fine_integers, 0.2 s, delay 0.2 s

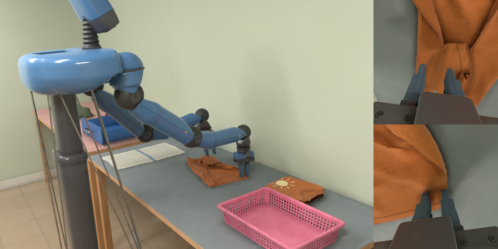R 678 -177 16, 0 0 -100, 97 -24 0, 20. L 654 73 72, 17 -4 -98, -96 24 -18, 33. Base. Camera -482 -1525 759, 51 82 -25, 84 -54 -6
67795,-17730,1628,24738,19297,43,1955,65361,7327,7226,-18636,23834,-2132,3269,0,0,0

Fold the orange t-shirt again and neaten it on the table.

67328,-17575,1202,24796,19333,-88,485,65406,7311,7201,-18637,23837,-2127,3269,-4,19,-1
